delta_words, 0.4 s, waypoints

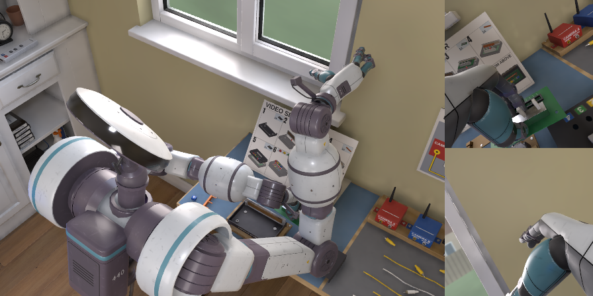R 314 814 1140, 4 25 97, 91 -40 7, 119, tips 21 -14 152, 30 130 154, 6 130 155. L 248 1443 1097, 7 100 5, -66 8 -75, 13, tips 21 -40 153, 34 -73 154, 9 -74 154. Base. Camera 1549, -1 71 71, 100 1 0

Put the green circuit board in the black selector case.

R right 0 tipaway 0t500500500 L left 130 down 13 near 1 ccw 4 close 13t501487496i499507498m499506497 B500500500
